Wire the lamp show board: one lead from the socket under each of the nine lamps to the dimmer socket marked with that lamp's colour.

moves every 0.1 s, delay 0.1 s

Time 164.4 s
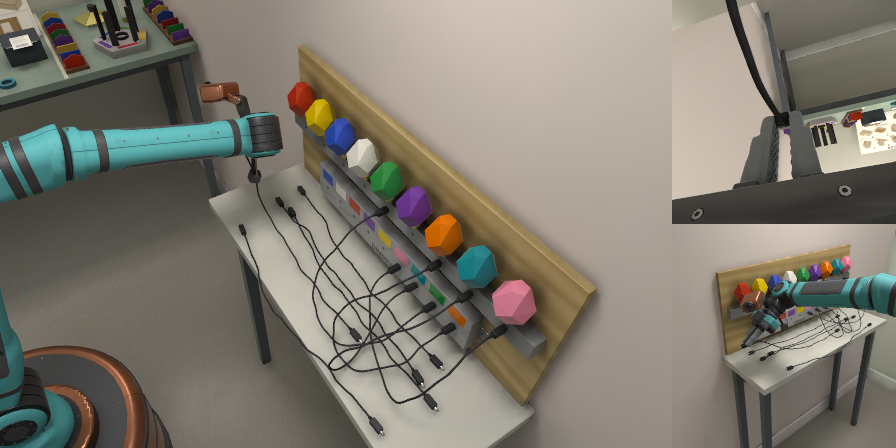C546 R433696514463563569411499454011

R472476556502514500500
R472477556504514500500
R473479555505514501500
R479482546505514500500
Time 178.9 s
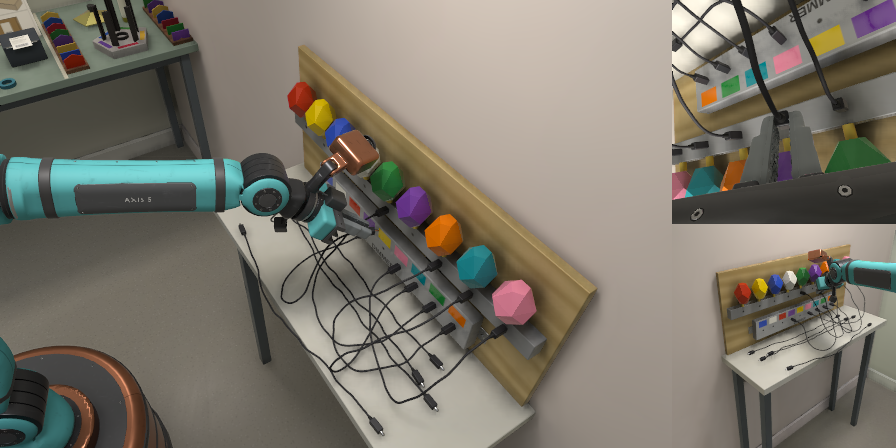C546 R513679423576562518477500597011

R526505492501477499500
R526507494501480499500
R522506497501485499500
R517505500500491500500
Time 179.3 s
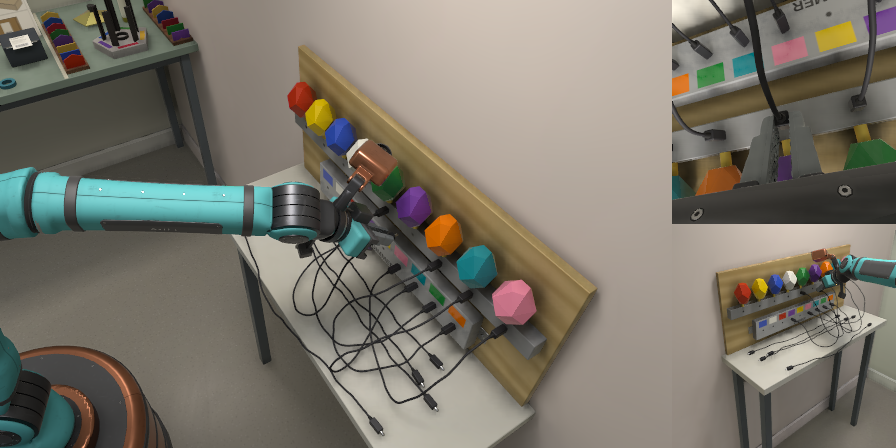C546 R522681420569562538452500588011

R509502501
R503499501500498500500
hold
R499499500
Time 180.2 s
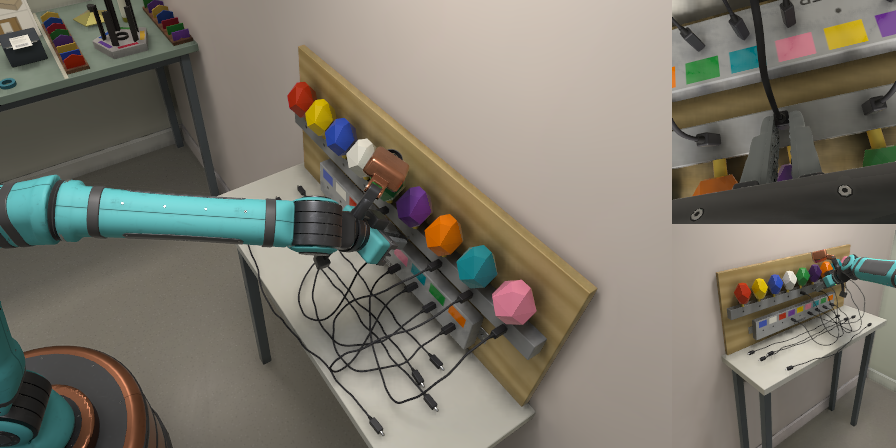C546 R527683420565562544445500583011

hold
hold
R499498500
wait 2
R501498502499500501500
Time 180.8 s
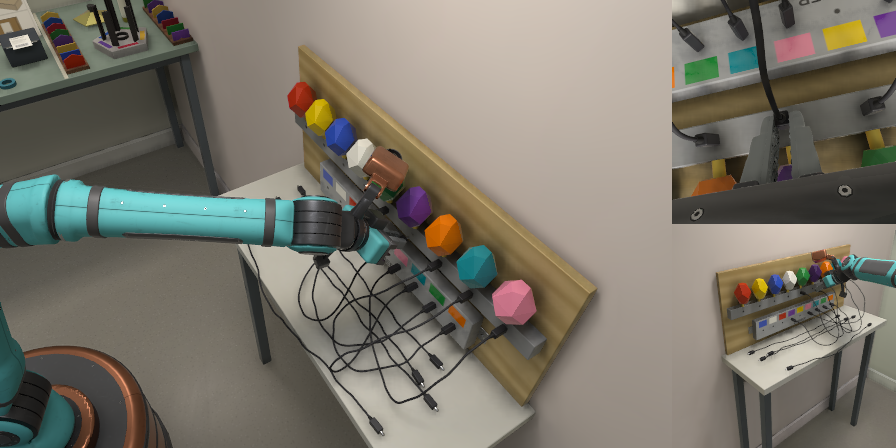C546 R527683420565562544445500583011

R504498503498500502500
R506499504
R506499505
R506498505
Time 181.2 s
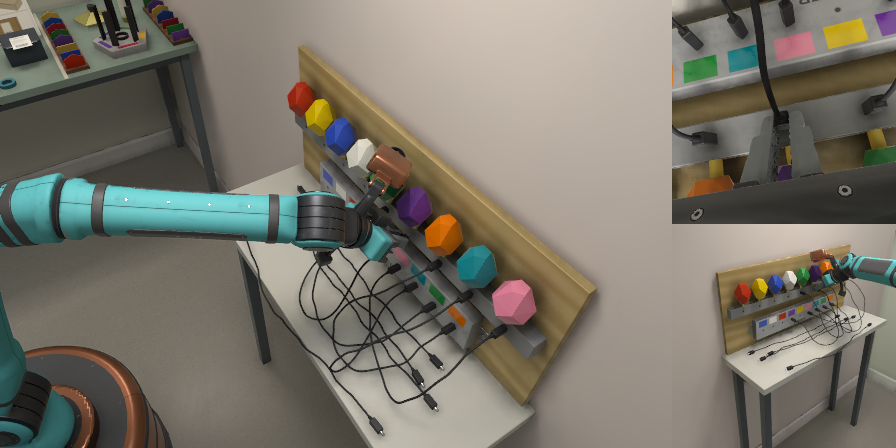C546 R528683421564564543445500583011

R507498506
R509499507501500499500
R512501508
hold
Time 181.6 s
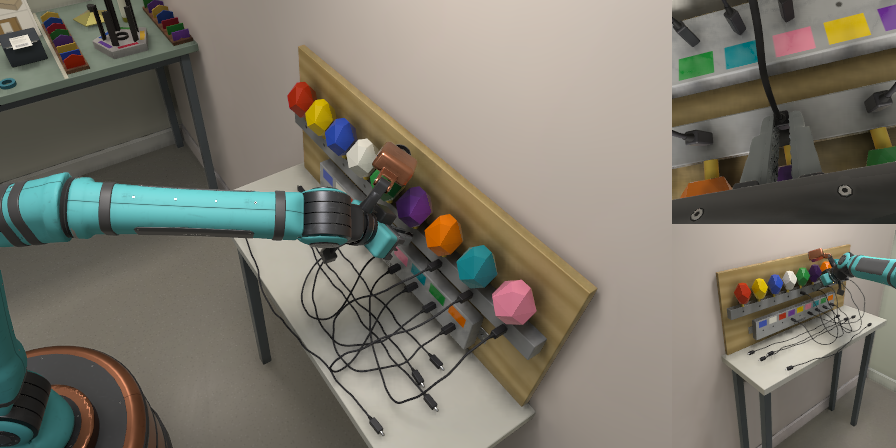C546 R530683422564564542445500583011

R508501506
hold
R507500505
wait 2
R503500503
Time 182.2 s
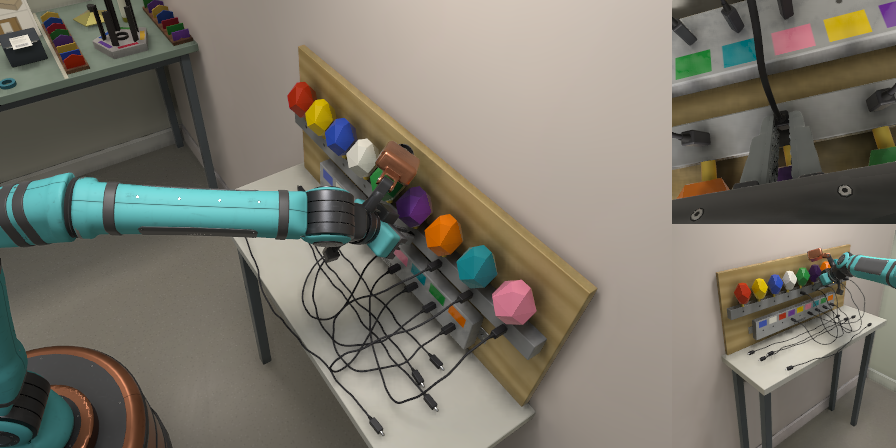C546 R531683423563565542445500583011

R500499501
R499499500500500499500
R499499500500500499511
hold
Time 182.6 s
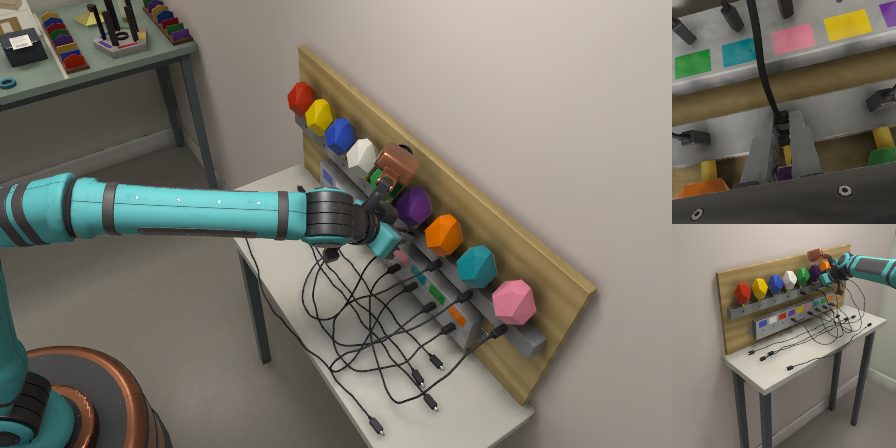C546 R531683423564564543445500583011

hold
hold
R497497500
R494496498
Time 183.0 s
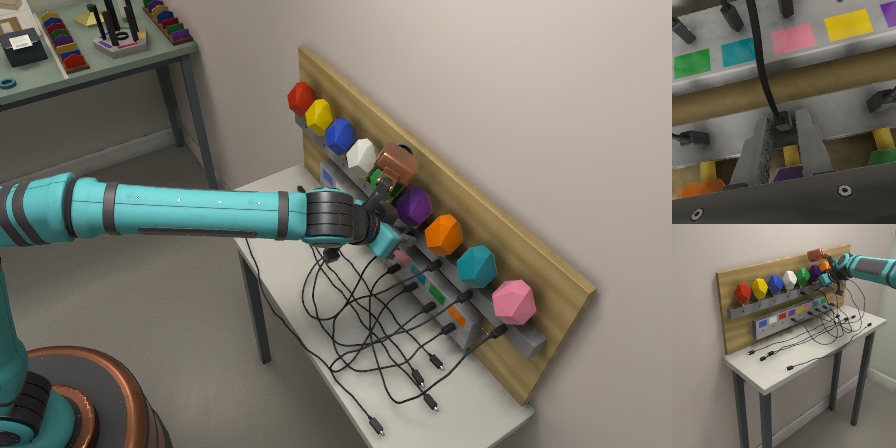C546 R531683423564564543444500583022

R490495495
R482490491500497500500
R476486490500494500500
R470483496500488500500
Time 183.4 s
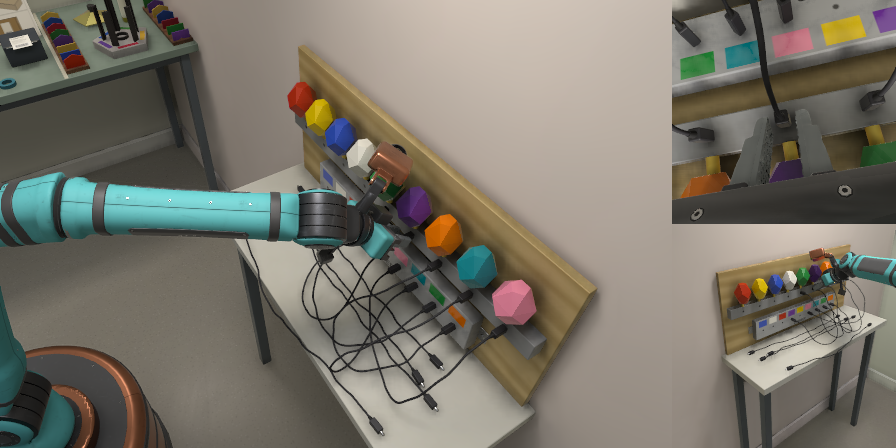C546 R527681421564564544443500582022

R468485505501483499500
R465490520501479499500
R464496532501478499500
R462502543501477500500
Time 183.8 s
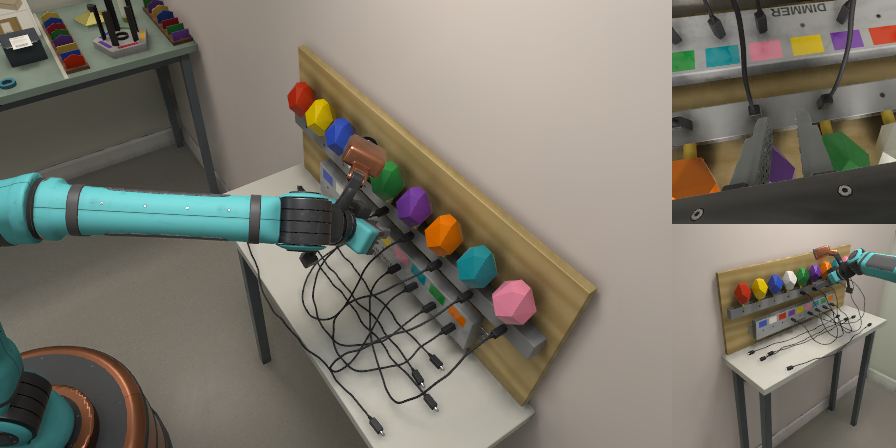C546 R516677424554563556428500569022

R462505550501477500500
R462506553501477500500
R463505553502477500500
R463504551502476500500
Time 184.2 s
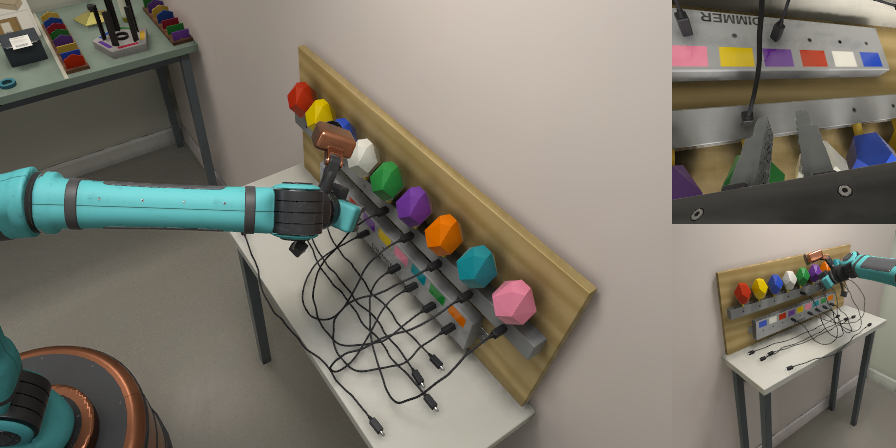C546 R503679440538562569412501548022

R463504547502476500500
R463503544501476500500
R462503540501476500500
R462504537501476500500
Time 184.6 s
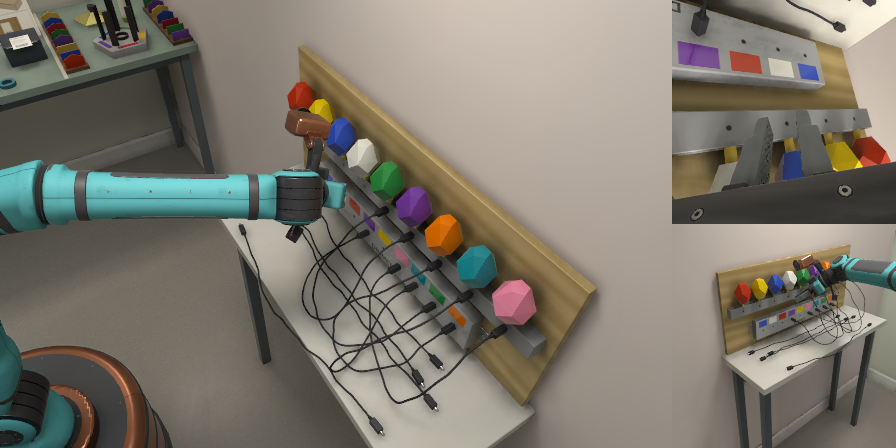C546 R491680456517561578402501521022

R462505533501477501500
R462507531501477501500
R462510529500476501500
R464515528501476501500
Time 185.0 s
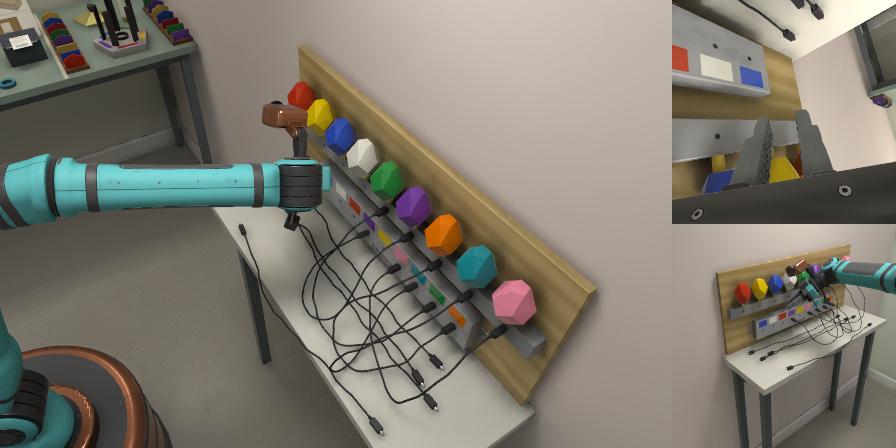C546 R477682467495560580400501494022

R467521527501476501500
R472529525501477501500
R477538523501478501500
R486548521501481501500
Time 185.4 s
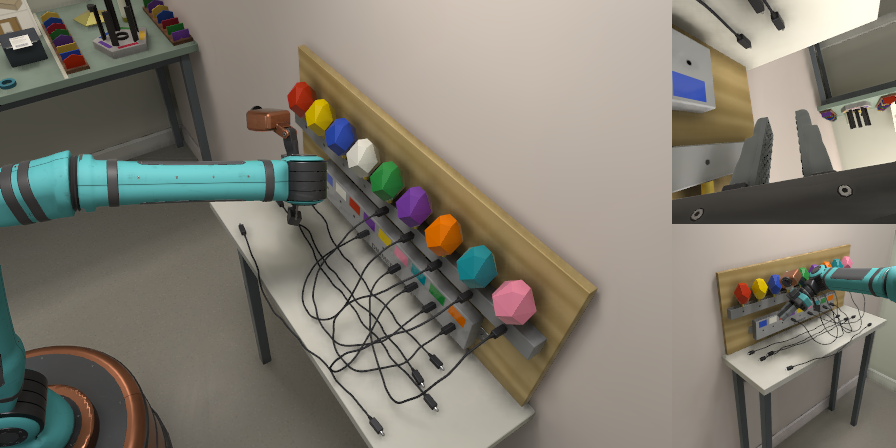C546 R467690477473559576406501467022

R495553517502484501500
R503555513502487502500
R509553509502491502500
R510542505501494501500
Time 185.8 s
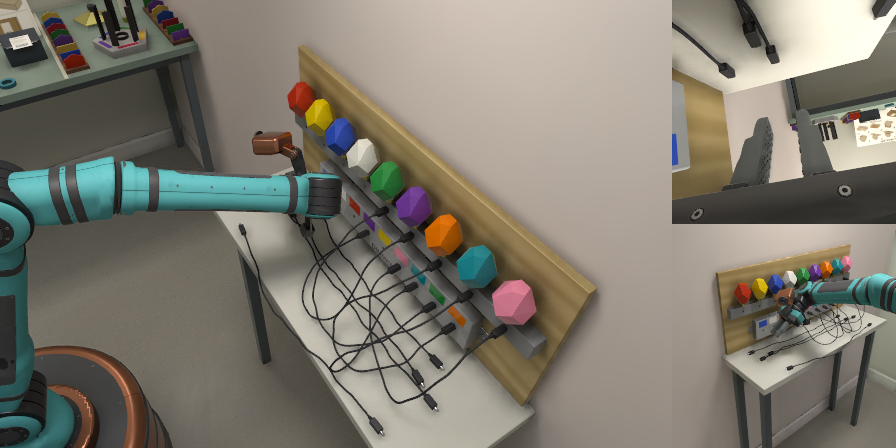C546 R465707482460557571413500451022

R508529502
R504514500
hold
hold
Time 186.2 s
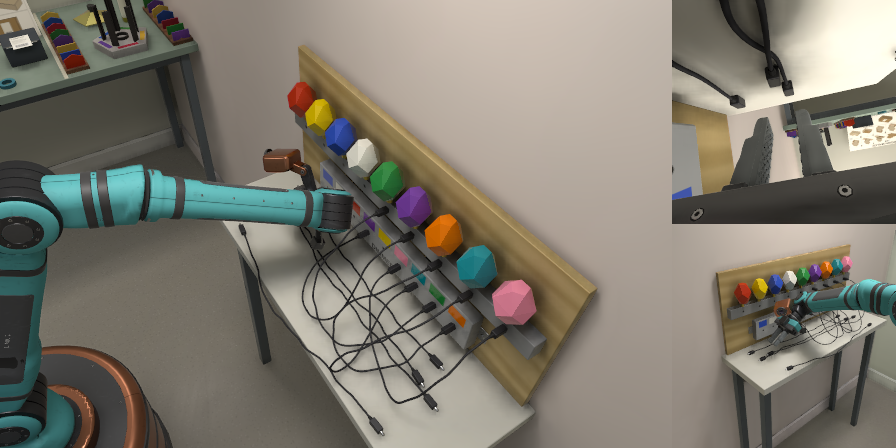C546 R468719484456556570416500446022

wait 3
R500499499
hold
hold
R499504499500502500494
R499511500500504500500
R499520501501507500500
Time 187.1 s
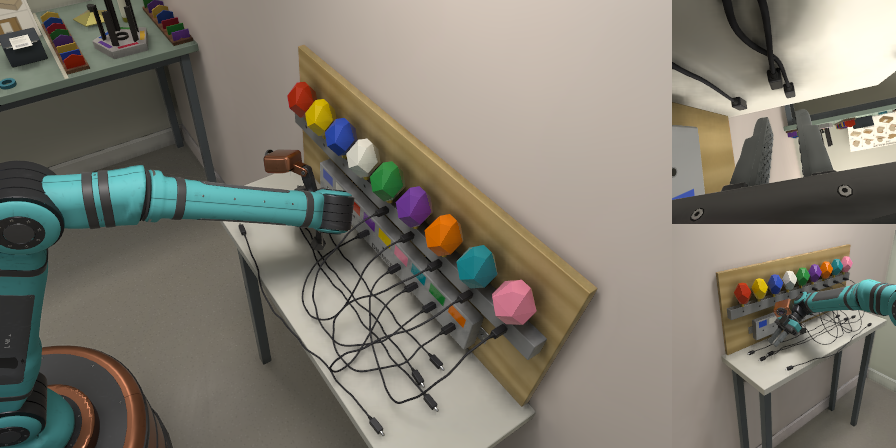C546 R468720484456556570415500447017

R499525502501508500500
R499522502500506500500
R499514501
R499506500
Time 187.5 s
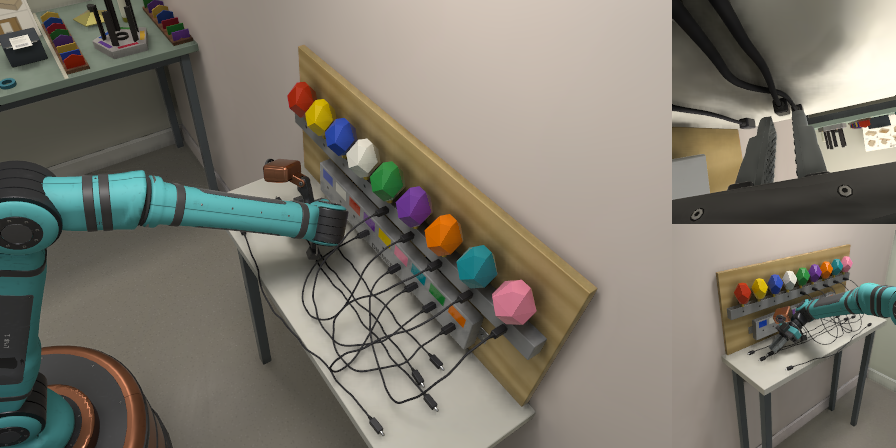C546 R468727484461556573412500453016

hold
hold
R499500499500500500484
hold
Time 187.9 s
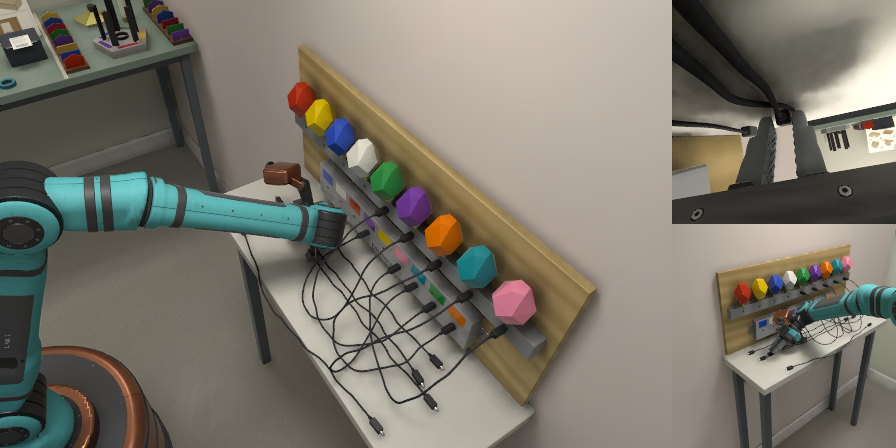C546 R468729485462556574411500454016

hold
hold
R499497499
R500492499
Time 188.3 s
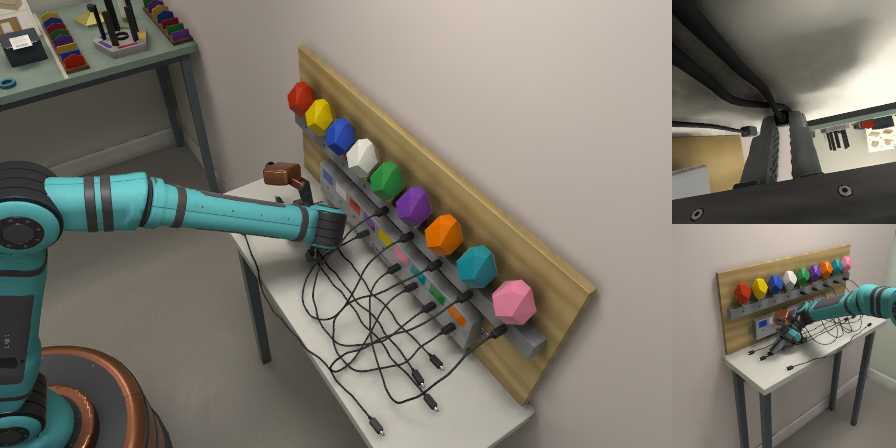C546 R468729485462556574411500454011

R500480498
R500465497
R498451496
R496440497
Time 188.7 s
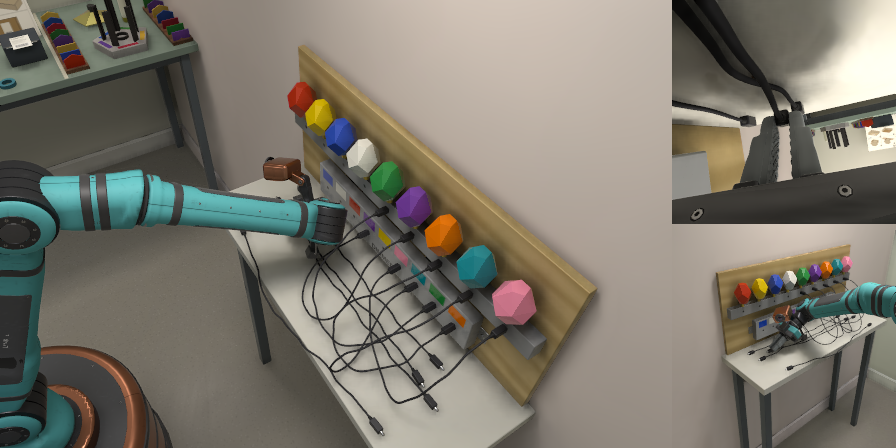C546 R468724484462556574411500454011

R490437499499501499500
R482438502499502499500
R472447507498503499500
R461460513498504499500
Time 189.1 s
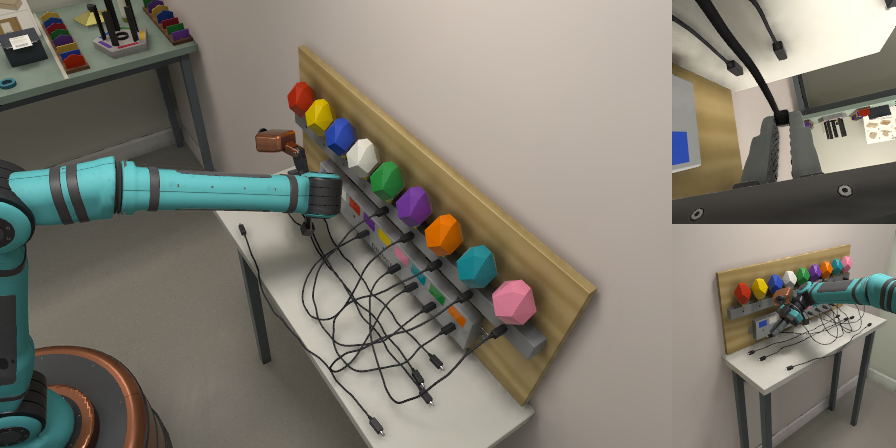C546 R467706484463557573411500455011

R453475521497505499500
R448487530498507499500
R448495536498508499500
R450498541499508499500
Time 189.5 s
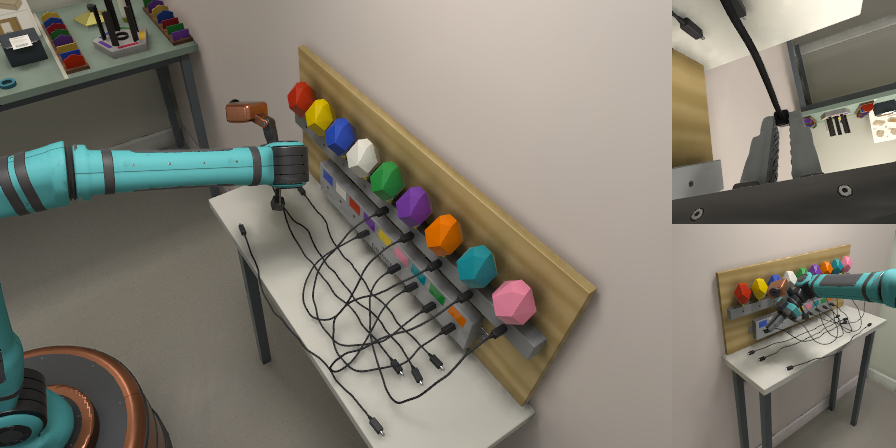C546 R451693490468560573408500461011

R452498544499508499500
R454497547500509499500
R455495548500509500500
R456495549501509500500
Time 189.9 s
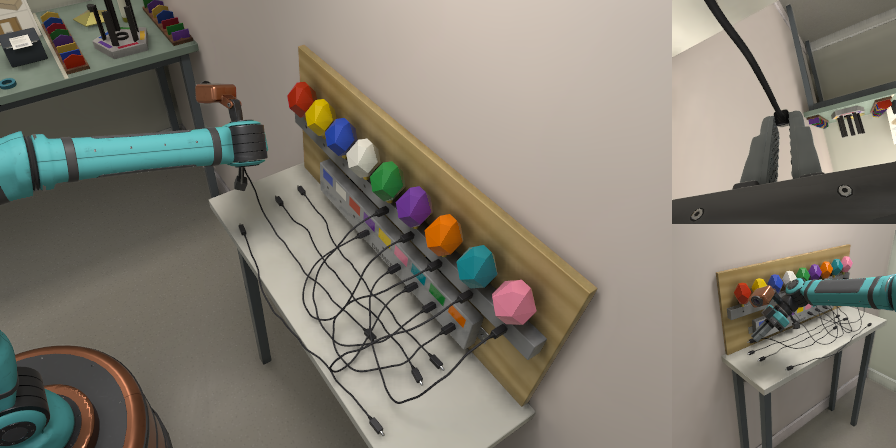C546 R434693506476562575405500470011

R456494550501509500500
R457493550501509500500
R457491550502509500500
R457490549502509500500
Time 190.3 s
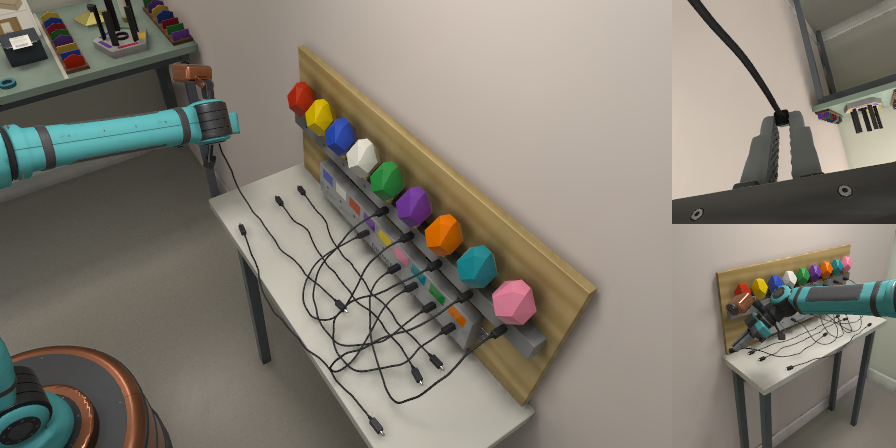C546 R420692521484562577402500479011

R456490549502509500500
R456490549503508500500
R456489549503508500500
R455488548504508500500
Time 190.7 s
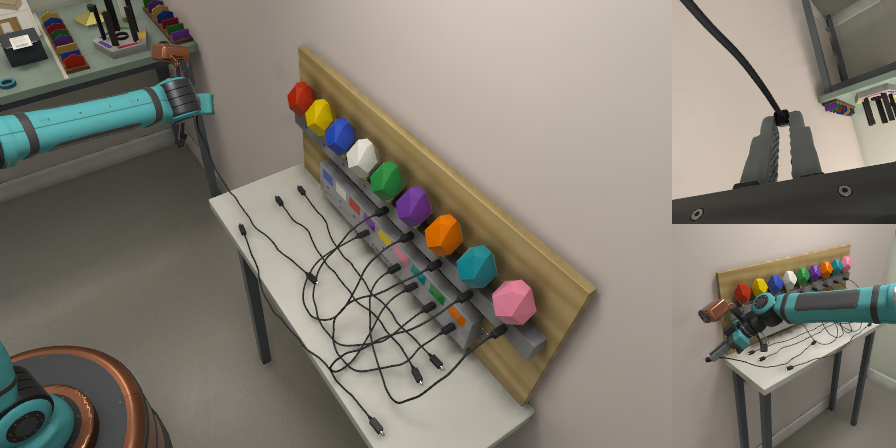C546 R403689540493560579400500491011

R460488540504509500500
R470488527503508499500
R490491506501508498500
R512495483499508496500
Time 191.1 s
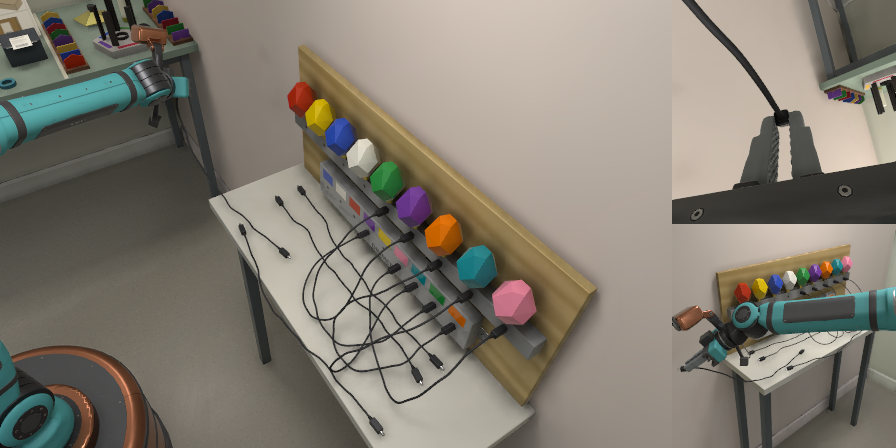C546 R389685554501558582400500502011

R530498465498510494500
R542499454496511493500
R547500450495513492500
R550501449494513491500
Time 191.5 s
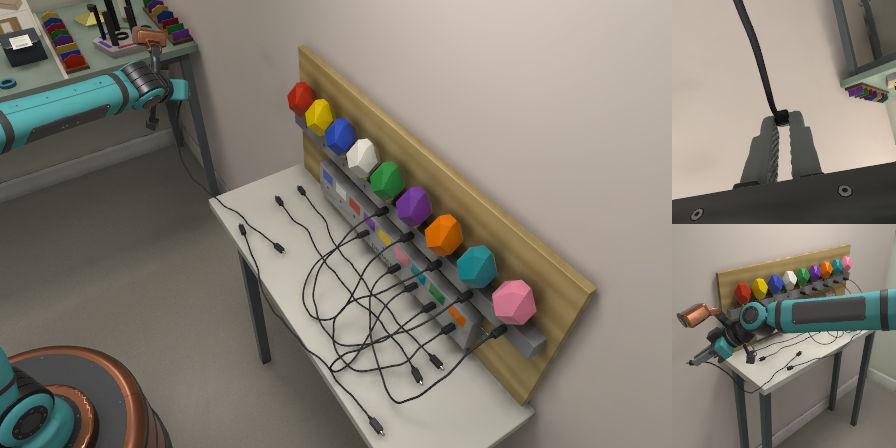C546 R397684546514558580401506512011

R551500448493514491500
R551499447493515491500
R551497447494515490500
R550496447494515490500
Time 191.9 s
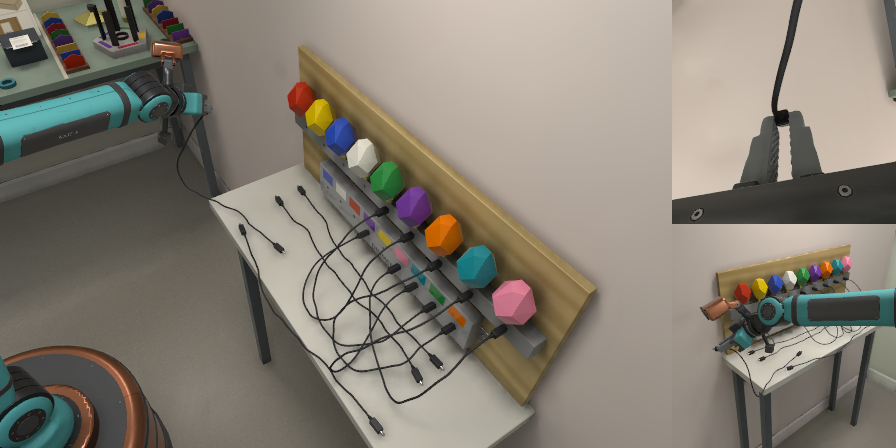C546 R415685529532562572405517527011

R550495447494515490500
R550494447494515491500
R549492446495514491500
R549492446495513491500
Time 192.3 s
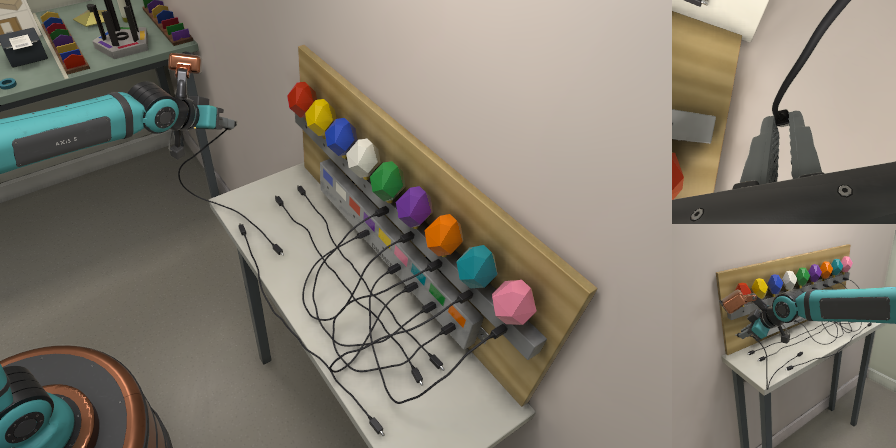C546 R432684511550561561414529541011

R549490446495513491500
R549489446495513491500
R548488446495513491500
R548487446495512492500
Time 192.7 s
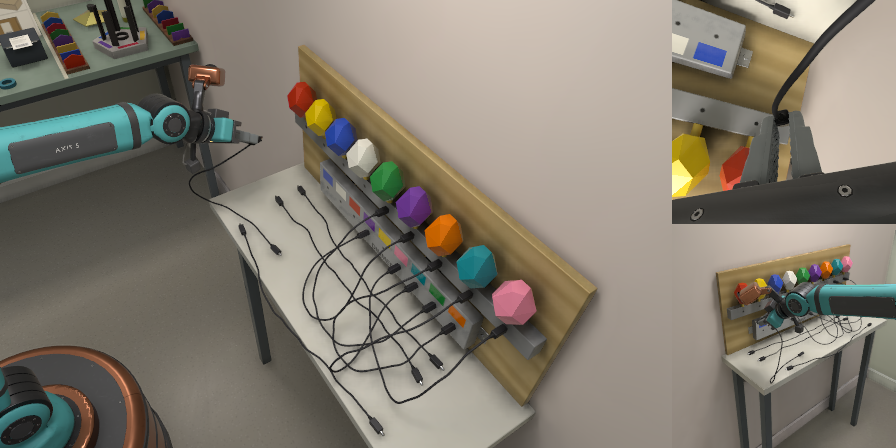C546 R449681493564559549424540551011

R548486447496511492500
R548485447496511492500
R547484448496510492500
R547483448495510493500
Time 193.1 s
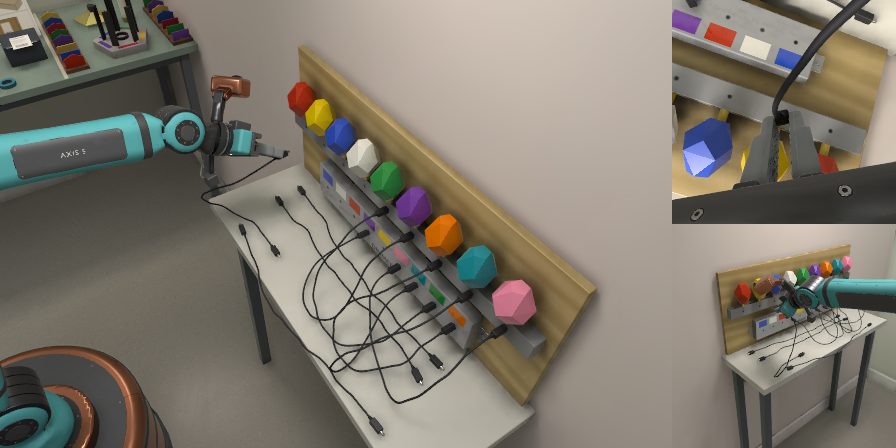C546 R464678478574555539434548558011

R547482449495509494500
R548482449496508494500
R548483449496507494500
R548485450497507494500
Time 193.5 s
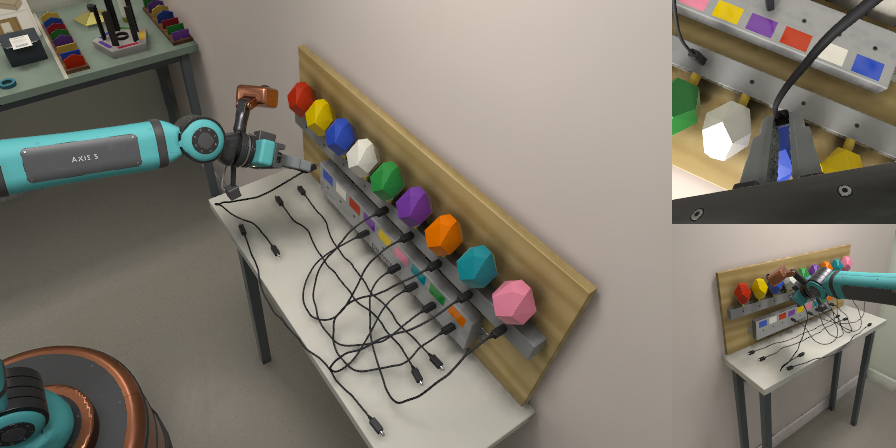C546 R481672461582550528445556562011

R548494452497506495500
R547504456497505496500
R543520462497504496500
R536536471498503497500
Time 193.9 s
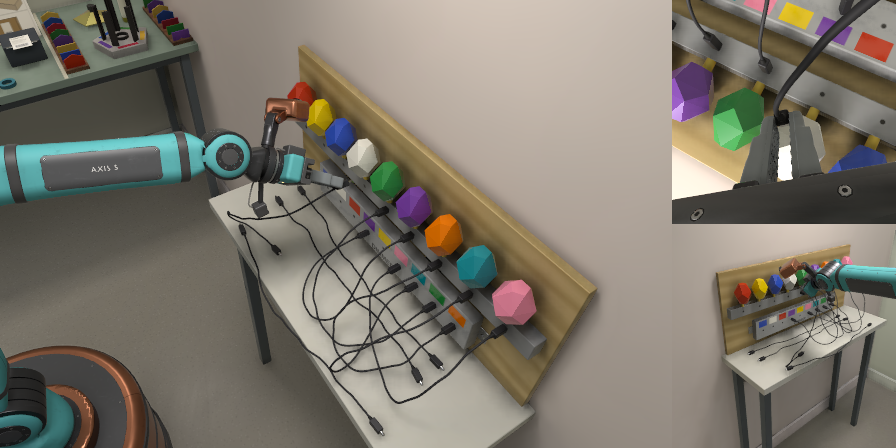C546 R500669443587546520453562563011

R527548480499502498500
R518554488
R511554495500501499500
R507553500
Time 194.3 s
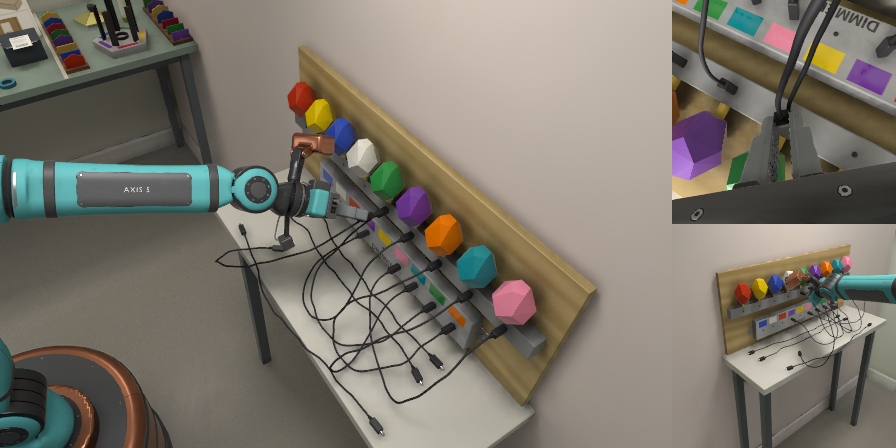C546 R511683435589543516457564564012

R507547502
R504528502
R499510501
hold
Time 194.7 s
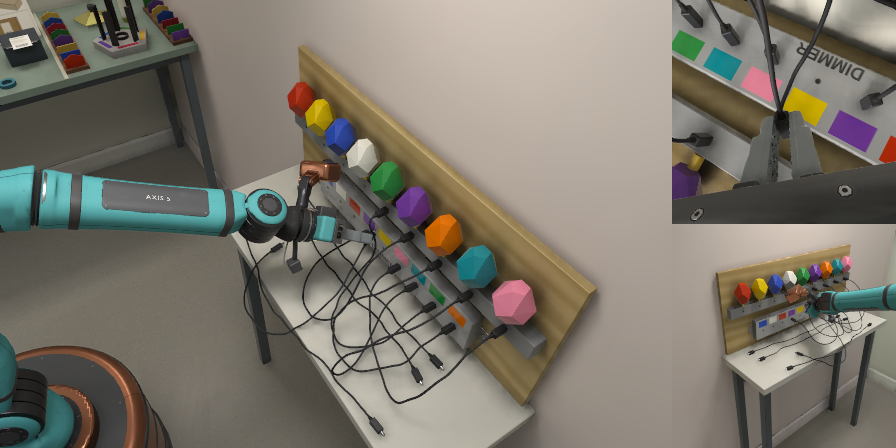C546 R513699435589543516457564564011

hold
hold
R500512500
R501526502
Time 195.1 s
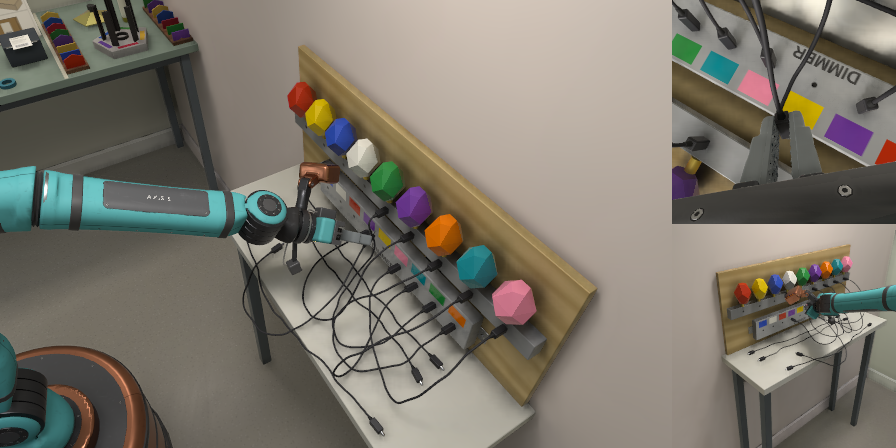C546 R513700435589543516457564564011

R503534504
R504532506
R505521506
R506512505
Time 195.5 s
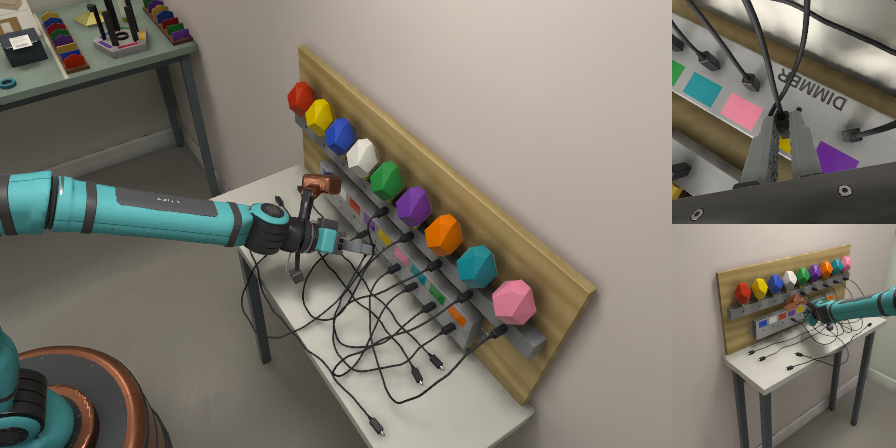C546 R514710436589543516458564564011

R504505503
hold
hold
R499498500
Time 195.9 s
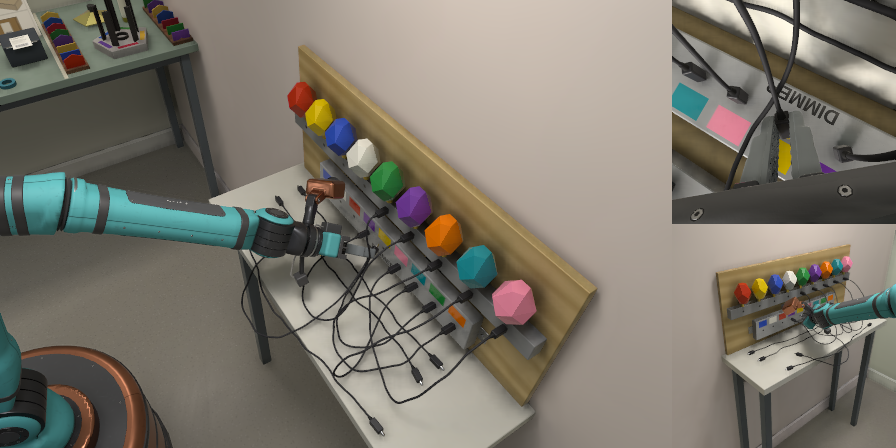C546 R516714438589543516458564564011

hold
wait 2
R500499499496502499500
R500499499492503499500
R500500499488505499500
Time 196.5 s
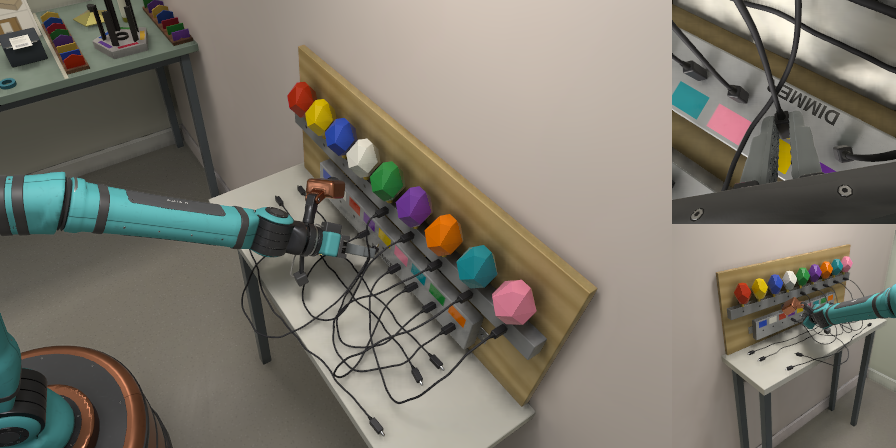C546 R516713438589543514458566563011

R500500499487506499500
R500501499488506499500
R501501500491505499500
R503500502
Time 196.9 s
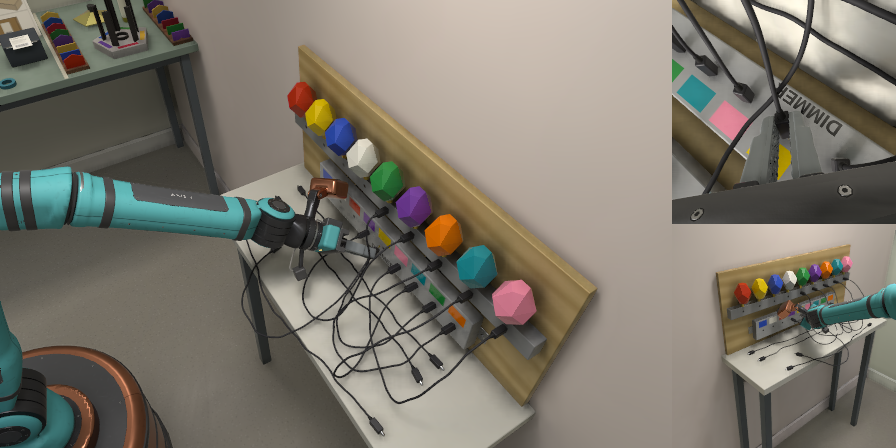C546 R516714438590543502463575555011

R505499503
R506498504
R506498504
R505497504
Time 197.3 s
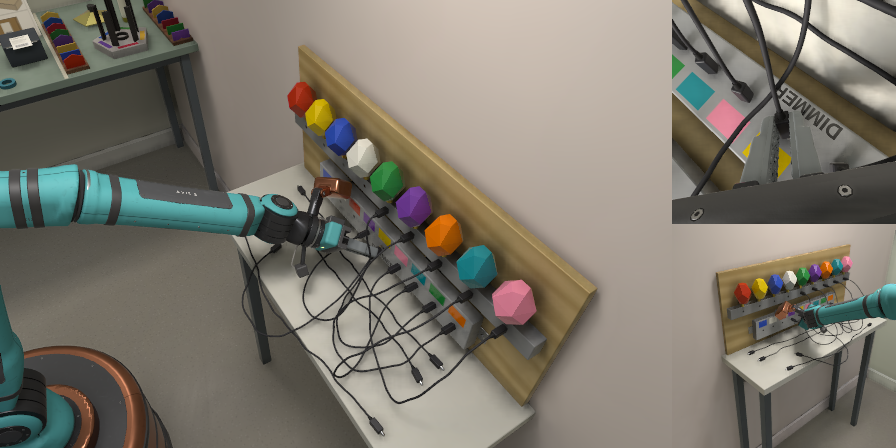C546 R517714439590543498464577554011

R503497503
hold
hold
R501497502
R499497501
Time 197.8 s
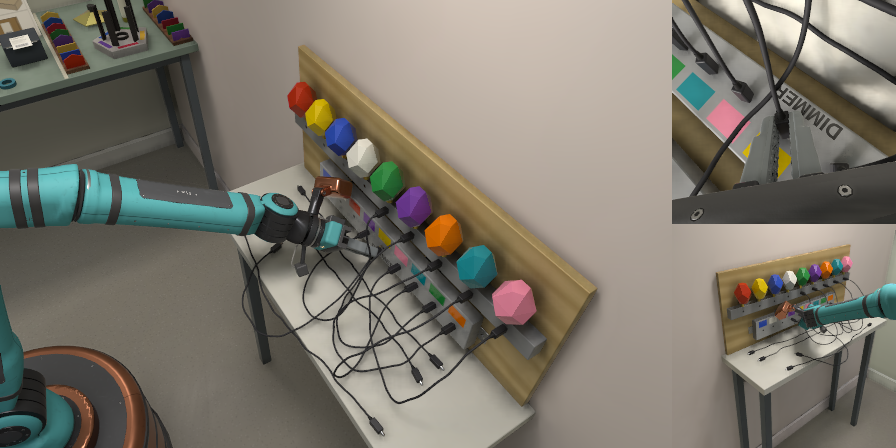C546 R517714439590543498464577554011

R497497500
R496497498
R496498498500500500500
R497498498
